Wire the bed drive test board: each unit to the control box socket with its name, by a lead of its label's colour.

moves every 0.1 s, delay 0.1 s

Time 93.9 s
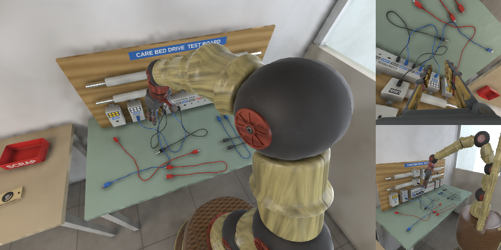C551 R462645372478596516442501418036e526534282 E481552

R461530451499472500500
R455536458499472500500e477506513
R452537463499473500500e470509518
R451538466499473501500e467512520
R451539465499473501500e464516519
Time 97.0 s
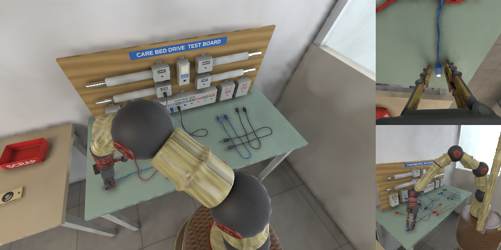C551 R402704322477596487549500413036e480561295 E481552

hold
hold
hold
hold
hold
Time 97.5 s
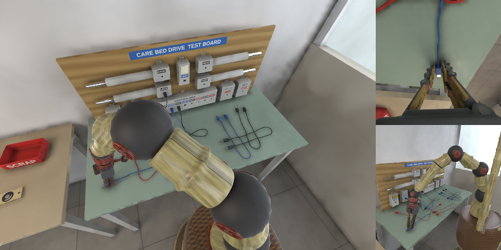C551 R402704322477597488549501413018e480561295 E481552

hold
hold
hold
hold
R506486503500502501500
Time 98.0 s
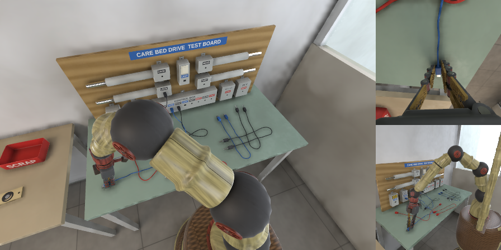C551 R402704322477597488549501413017e480561295 E481552

R511472508500504501500
R513463516500511500500
R511465521499518499500
R508465528499527499500
R506463533500533500500
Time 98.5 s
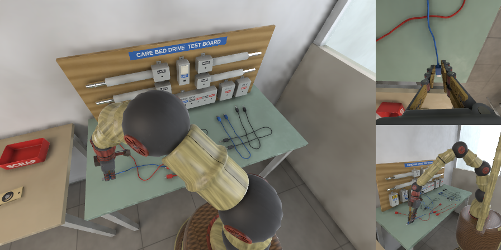C551 R406693326475596490539501408017e488553293 E481552

R507462535501536500500
R507463535501536500500
R506467531500532499500
R505474527500527499500
R502486522501520500500
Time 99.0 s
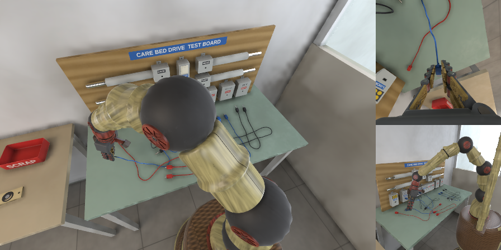C551 R409675343473596505482500402017e497546291 E481552

R500498519501516500500
R498507526500519500500
R496512536500525500500
R495514546500530500500
R493514550501533500500
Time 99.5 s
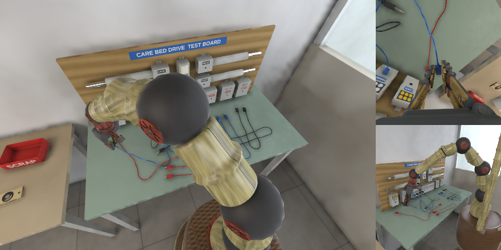C551 R409671356478597514447500415017e493548295 E481552

R490512551502534500500
R488511549502533501500
R488512544501526501500
R489515537501518501500
R491518528501510500500
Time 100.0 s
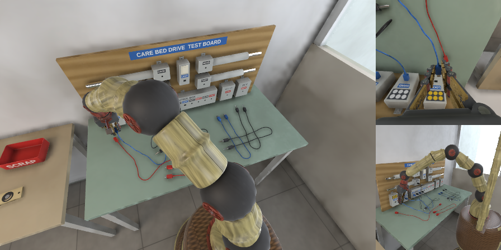C551 R404678383490597523408500460017e481561308 E481552

R494519520
R498512511
R500504503501500501500
hold
hold
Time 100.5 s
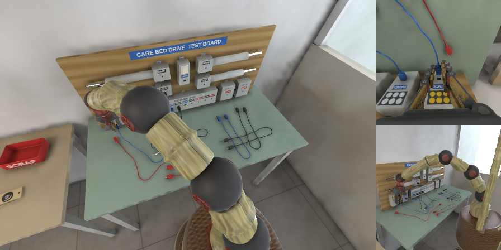C551 R401685392492597525405501469017e476569314 E481552

hold
R499500506499500501500
R497500511498500501500
R496500515
R496500514499500500500
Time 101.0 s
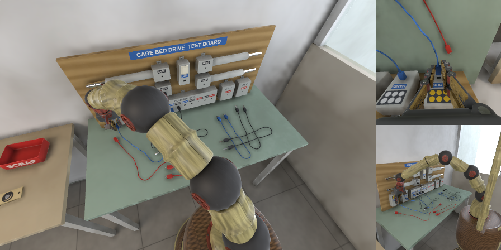C551 R400685395492597524405500469017e476571316 E481552

R496500515
R495500517
R495500516
R497501511502500502500
R499500503
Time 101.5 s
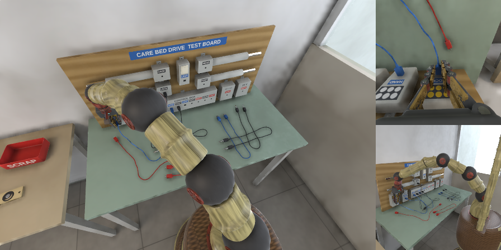C551 R398685400493598521405500469017e473576321 E481552

R501500497
R502500496
hold
hold
hold
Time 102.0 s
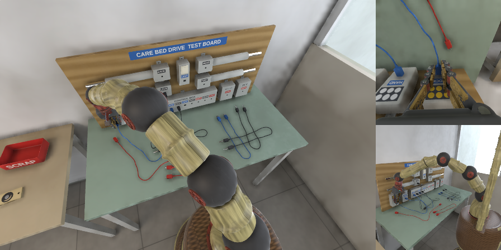C551 R399685398491597523405499468017e475573318 E481552

hold
R502499498500500500519
R501499499
hold
R501499499
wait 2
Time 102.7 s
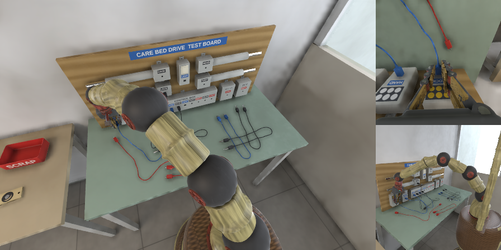C551 R399685398491597523405499469019e475573319 E481552

hold
hold
hold
R504486493501499500500
R509474485502497500500
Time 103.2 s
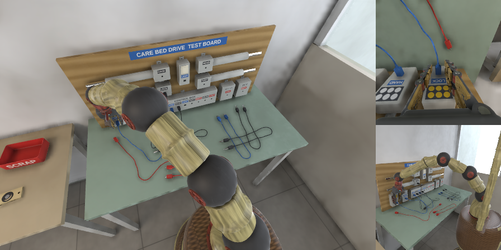C551 R399685398492597523405499468036e475573319 E481552

R518471474502489501500
R528482466500480500500
R537487458499471500500
R542486451499465500500
R546486447500463500500
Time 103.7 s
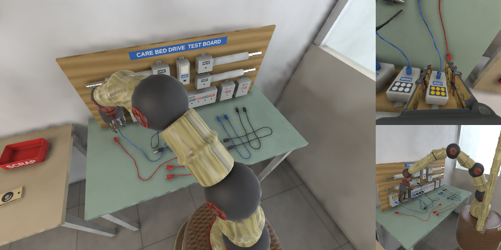C551 R409674385485596522416499445036e487557308 E481552

R548486448500462499500
R550488456499461499500
R553490467499461499500
R559494483499461499500
R563496499499460499500
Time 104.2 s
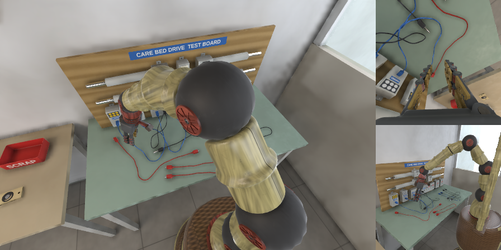C551 R433668362474596509468500405036e509542293 E481552

R565498513498461499500
R564500522499463499500
R558505525500466499500
R548511523500469499500
R531518518500476499500
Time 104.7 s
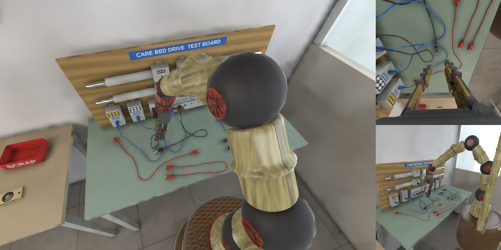C551 R466667369475596490538500408036e520541297 E481552

R515523513500483499500
R504529507500489499500
R499531503500493499500
R499521500
R500508499
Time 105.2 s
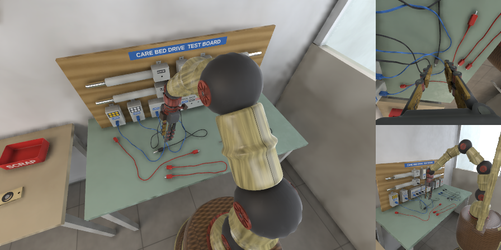C551 R471680373479596483559499420036e518548309 E481552

hold
hold
R501501500
hold
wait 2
R490504494501506500492
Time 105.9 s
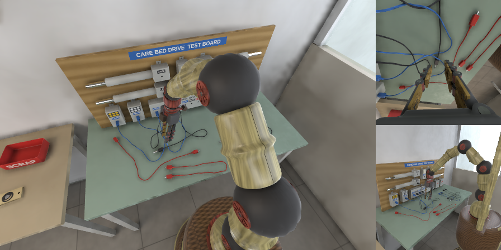C551 R471681373479596484559499420036e518549310 E481552

R479509489501512500500
R472511486500515500500
R473512487500515501500
R478516489501513501500
R484521491501510501500
